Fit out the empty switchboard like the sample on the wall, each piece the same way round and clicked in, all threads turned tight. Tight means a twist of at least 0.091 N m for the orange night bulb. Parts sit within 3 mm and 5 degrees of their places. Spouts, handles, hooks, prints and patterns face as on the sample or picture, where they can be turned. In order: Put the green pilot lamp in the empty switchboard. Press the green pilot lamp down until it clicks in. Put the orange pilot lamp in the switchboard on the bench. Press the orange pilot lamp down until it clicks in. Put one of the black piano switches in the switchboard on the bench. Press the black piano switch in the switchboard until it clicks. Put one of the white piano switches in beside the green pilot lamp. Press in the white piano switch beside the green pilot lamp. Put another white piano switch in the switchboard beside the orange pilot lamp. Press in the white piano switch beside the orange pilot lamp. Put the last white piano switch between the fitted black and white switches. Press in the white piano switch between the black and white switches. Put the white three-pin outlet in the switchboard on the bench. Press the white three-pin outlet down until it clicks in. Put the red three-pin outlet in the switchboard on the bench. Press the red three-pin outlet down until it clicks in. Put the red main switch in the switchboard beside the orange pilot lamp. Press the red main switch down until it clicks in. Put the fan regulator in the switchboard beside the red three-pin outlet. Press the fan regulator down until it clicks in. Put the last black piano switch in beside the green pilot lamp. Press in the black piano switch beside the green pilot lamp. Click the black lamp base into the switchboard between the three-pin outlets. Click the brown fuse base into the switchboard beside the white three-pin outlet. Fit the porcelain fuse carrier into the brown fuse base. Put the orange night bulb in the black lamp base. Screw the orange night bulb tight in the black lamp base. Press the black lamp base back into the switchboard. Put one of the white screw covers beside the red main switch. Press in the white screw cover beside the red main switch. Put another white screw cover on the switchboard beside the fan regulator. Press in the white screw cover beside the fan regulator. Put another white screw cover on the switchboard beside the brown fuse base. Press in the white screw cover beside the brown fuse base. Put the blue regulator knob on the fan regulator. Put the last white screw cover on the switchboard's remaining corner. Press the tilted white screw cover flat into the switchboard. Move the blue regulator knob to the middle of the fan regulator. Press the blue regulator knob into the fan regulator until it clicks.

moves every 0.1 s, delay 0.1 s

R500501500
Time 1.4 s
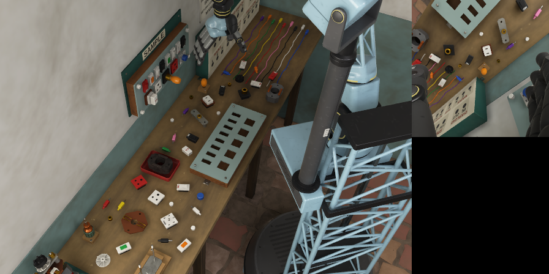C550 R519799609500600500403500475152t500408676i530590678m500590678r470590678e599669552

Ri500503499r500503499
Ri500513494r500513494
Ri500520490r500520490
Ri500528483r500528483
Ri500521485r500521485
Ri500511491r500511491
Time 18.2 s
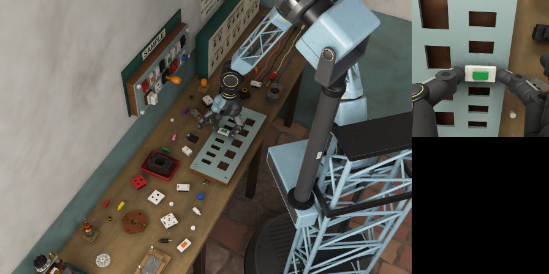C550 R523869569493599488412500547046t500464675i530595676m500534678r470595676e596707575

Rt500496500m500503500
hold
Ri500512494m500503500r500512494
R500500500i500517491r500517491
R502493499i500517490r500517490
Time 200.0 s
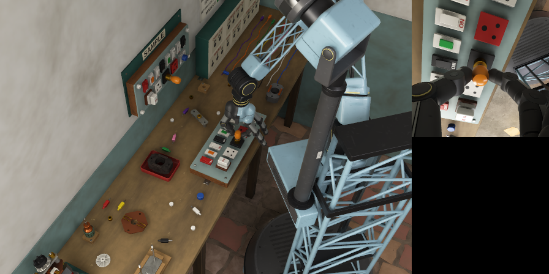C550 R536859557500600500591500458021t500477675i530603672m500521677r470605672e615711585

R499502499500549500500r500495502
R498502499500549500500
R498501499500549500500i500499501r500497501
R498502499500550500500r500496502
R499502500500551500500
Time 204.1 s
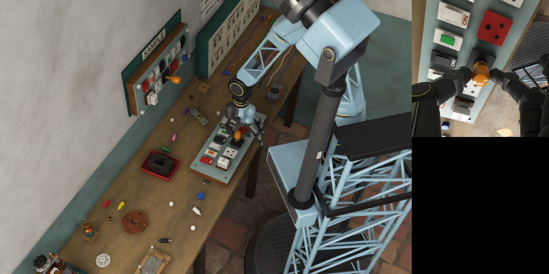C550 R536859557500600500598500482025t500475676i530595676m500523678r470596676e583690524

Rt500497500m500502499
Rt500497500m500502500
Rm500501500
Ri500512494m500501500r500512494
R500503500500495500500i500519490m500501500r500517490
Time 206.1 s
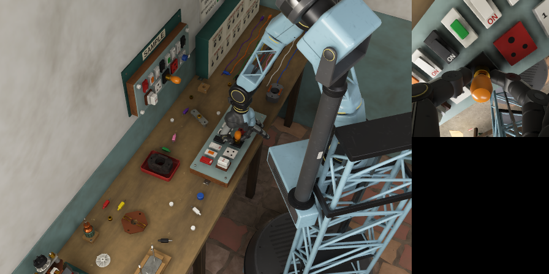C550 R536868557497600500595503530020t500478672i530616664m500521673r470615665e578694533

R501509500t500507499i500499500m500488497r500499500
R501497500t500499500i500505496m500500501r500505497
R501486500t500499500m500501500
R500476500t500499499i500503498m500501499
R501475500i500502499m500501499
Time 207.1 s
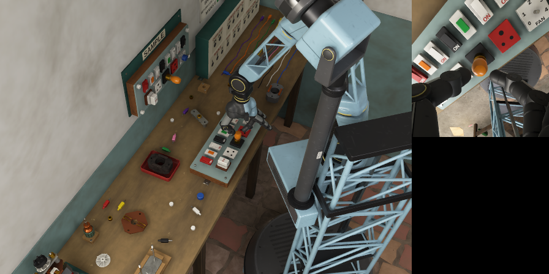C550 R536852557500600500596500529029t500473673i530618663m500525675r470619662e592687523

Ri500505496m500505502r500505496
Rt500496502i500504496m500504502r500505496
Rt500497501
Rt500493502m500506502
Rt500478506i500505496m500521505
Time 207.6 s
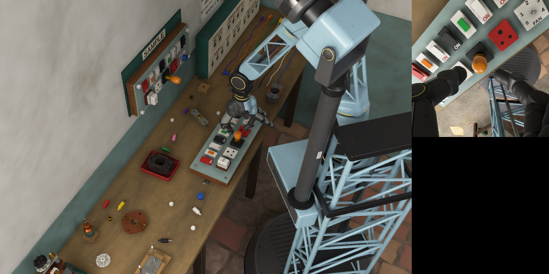C550 R536851557500600500596500529042t500466676i530621661m500532678r470624658e592687522

Rt500463505m500541503
Rt500451500m500549499
Rt500462496i500501499m500538495
R500501500
Rt500487495
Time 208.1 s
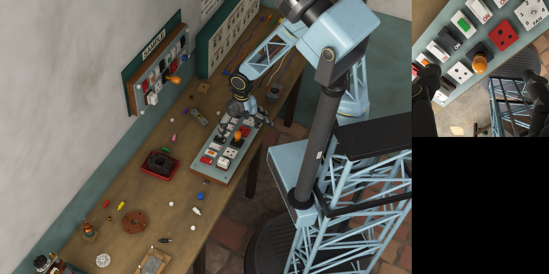C550 R536851557500600500596500529146t500416679i530625657m500586680r470625657e592687522

hold
Rt500496498m500499499
Rt500498498m500496501
Rt500517506m500484505
Rt500524508m500484505
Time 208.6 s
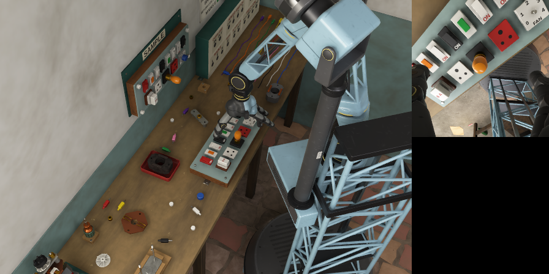C550 R536851557500600500596500529152t500409676i530625657m500587678r470625657e592687522

Rt500525507m500484504
Rt500524505m500484503
Rt500518503m500484502
Rt500515502m500484502
Rt500511500m500484501
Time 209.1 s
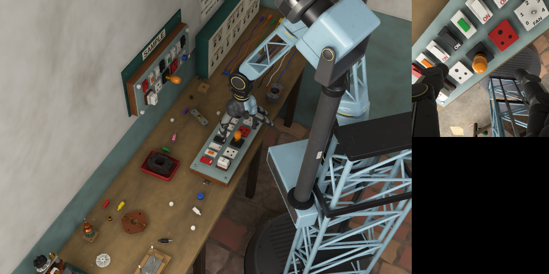C550 R536851557500600500596500529096t500441685i530625657m500561685r470625657e592687522

Rt500509499m500484500
Rt500508499m500484500
Rt500510498m500485499
Rt500511498m500488499
Rt500503497m500504499
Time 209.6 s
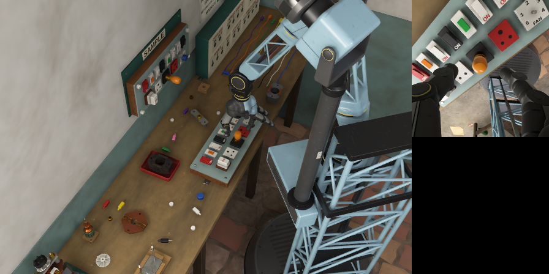C550 R536851557500600500596500529059t500455684i530625657m500537685r470625657e592687522

R496498496500498500500t500479493m500538494
R490495490500496500500t500480493m500534494
R479494478500493500500t500488494m500520494
R468497466500489500500t500501497m500501497
R459499457500486500500t500508499m500493499
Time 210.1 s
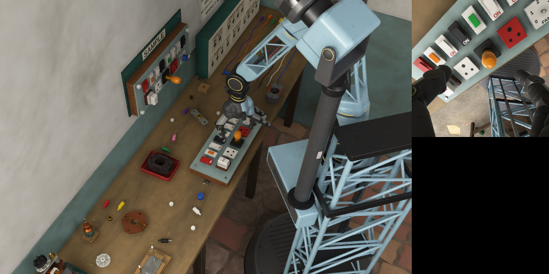C550 R529849550500600500593500537100t500443676i530625657m500566679r470625657e590688520

R455501453500484500500t500510496m500490500
R454503451499484500500t500511492m500489500e475508497
R454505451499484501500t500510489m500489500
R453513451499484501500t500510486m500489498
R453523450499483501500t500510489m500489493
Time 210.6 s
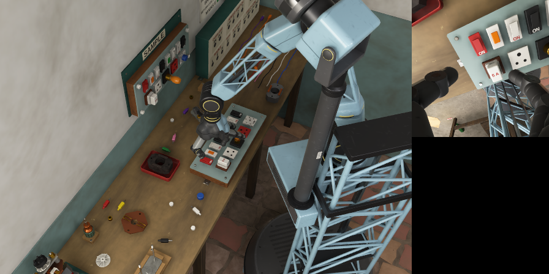C550 R504850525500600500578499563071t500457668i530625657m500551678r470625657e574693517

R453532451499484501500t500508492m500488488
R455538453500485501500m500489485
R458540455500485501500m500490489
R459539457499485501500t500501500m500491494
R467531466499489501500t500502501m500490498
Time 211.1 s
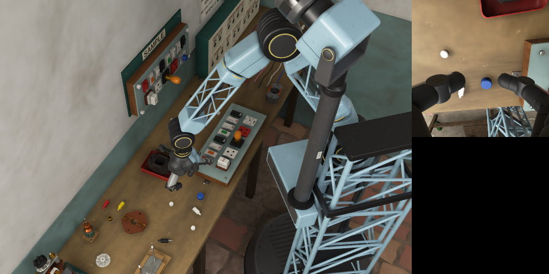C550 R479868499501600501555499583042t500468657i530625657m500533661r470625657e545710511

R479520478499493501500t500503501m500494499
R490511489499496502500t500505502m500495500
Rt500503501m500499500
R499501501500500501500t500505499i500497503m500493497r500497503
Rt500499500i500499500m500498500r500499500
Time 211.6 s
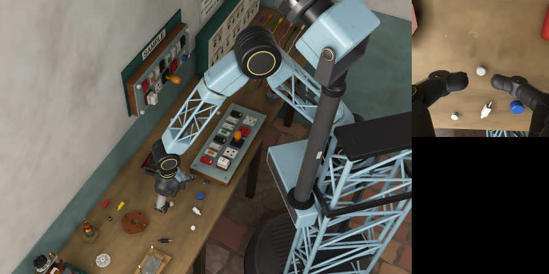C550 R470876490500600500546500589030t500472658i530625657m500525660r470625657e538715508

Rt500502500
R502506501t500504499i500499501m500493498r500499501e498501504
R504514502t500501500i500504497m500501500r500504497
R503519502t500501501m500502501
R502518500t500500501
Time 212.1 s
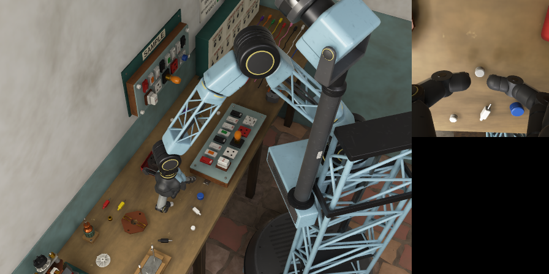C550 R471879491500600500547500589022t500475657i530622660m500520659r470622660e536717509

R501512500i500503497r500503497
hold
Ri500503497r500503497
Ri500504496
Rt500501500i500503497r500503497
Rt500504500m500496500
Rt500505500m500495500
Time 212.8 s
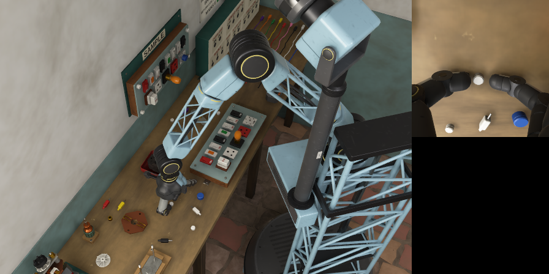C550 R471883491500600500547500588023t500476658i530621660m500522660r470621660e534719508

Rm500495500
Rt500504500m500495500
Rm500495500
Rt500503500m500495500
Rt500500499i500503497m500498499r500503497
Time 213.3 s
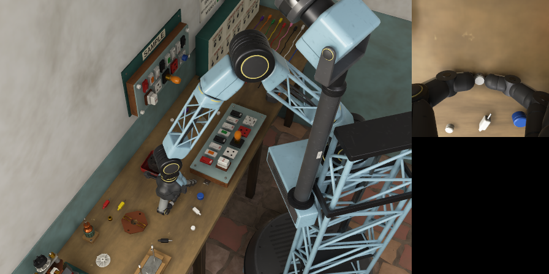C550 R471883491500600500547500588012t500480658i530621660m500515660r470621660e534719508

Rt500502498i500500499m500495497r500500499
Rt500504497i500496503m500492495r500496503
Ri500493505r500493505
R500500499t500506497i500492506m500492496r500492506
R500498499i500493505m500492497r500493505
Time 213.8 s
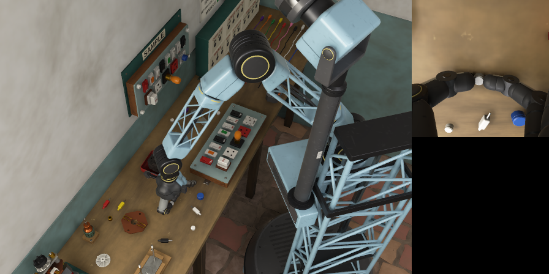C550 R471882491501600501547499588010t500480657i530614666m500514659r470614666e534719507

R500493500
R501486502498499501500i500497502r500497502
R506475512498493501500m500491496
R513465525499486500500t500504498i500503498m500494497r500503498
R519468536500480500500t500503499i500506496m500496498r500506496
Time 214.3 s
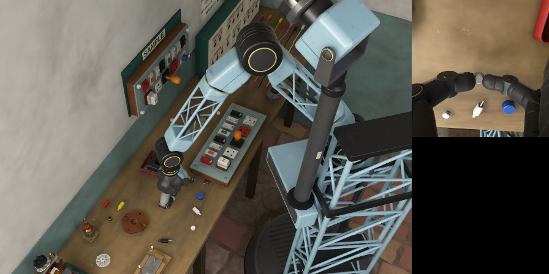C550 R474871496500600500537500593008t500481657i530605672m500513659r470605672e543711513

R523482542500475500500i500509494r500509494
R524492545500473500500i500509493r500509493
R525500548500473499500e521493540
R527507550500472499500i500505496r500505496e517498541
R522512544500475499500
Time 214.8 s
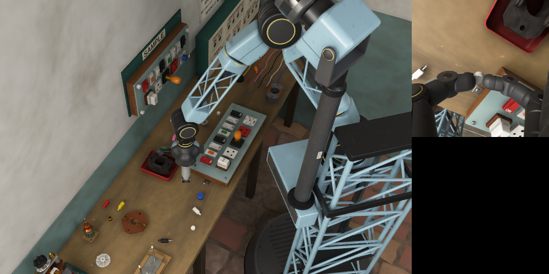C550 R488867521500600500487500599008t500481657i530610669m500513659r470610669e556705532

R516512529500483500500
R509509514500491500500
R503504505
hold
R500501500
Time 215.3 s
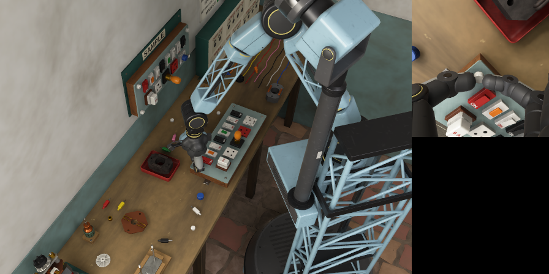C550 R493870529500600500471500596008t500481657i530611668m500513659r470611668e557706539

hold
hold
R501503501
R501504502
R501505502
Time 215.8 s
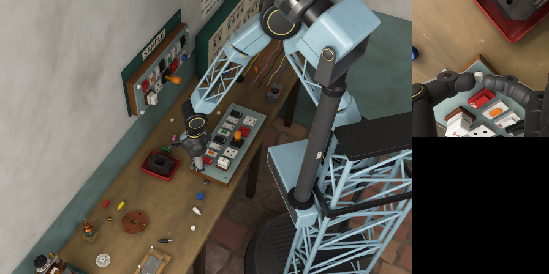C550 R493871530500600500471500596008t500481657i530611668m500513659r470611668e557706539

R501505501
R501506500
R500506500
R500506500
hold
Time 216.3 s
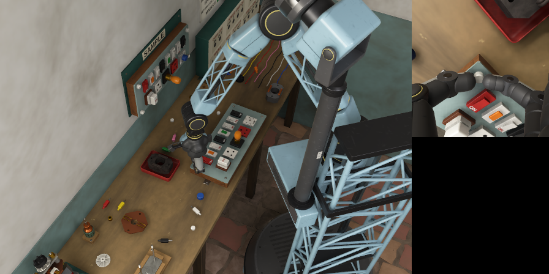C550 R493873530500600500471500596009t500481657i530611668m500513659r470611668e556707539

hold
Rt500501500i500503498m500498499r500503498
Rt500500501i500501500m500499500r500501500
R501500501t500499500m500501500
R501495500
R501493500t500498500m500501500
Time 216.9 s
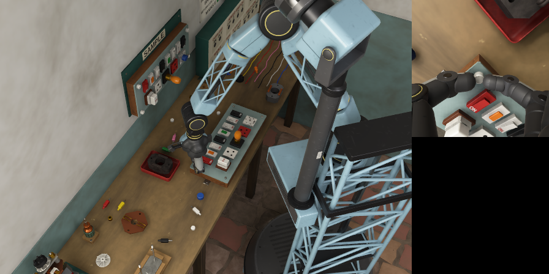C550 R493873530500600500471500596010t500481657i530611668m500514659r470611668e556707539

Rt500499500i500502499m500502500r500502499
Ri500507495m500503500r500507495
Rt500500501i500509493m500503501r500509493
Ri500508493r500508493
Ri500506495r500506495
